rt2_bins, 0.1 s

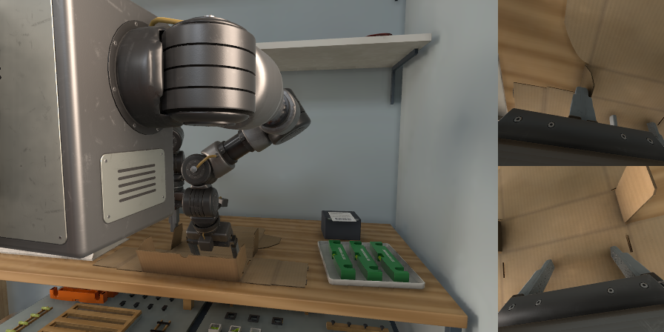R 531 -68 18, 52 3 -86, 7 -100 0, 106. L 602 104 65, 2 1 -100, 7 -100 0, 0. Base. Camera -276 -411 365, 95 29 -10, 29 -96 0

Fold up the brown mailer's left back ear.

0 128 128 128 128 128 128 8 129 119 122 129 125 128 255 128 128 128
